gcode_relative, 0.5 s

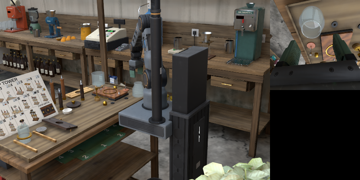R 368 -238 174, 0 0 -100, -2 100 0, 76. Base. Camera -904 1451 833, 57 -75 -34, -80 -60 -4

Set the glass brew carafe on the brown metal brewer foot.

G91 G1 X-2.6 Y-7.8 Z-30.5 A0.2 B0.1 C0.6 S76.0
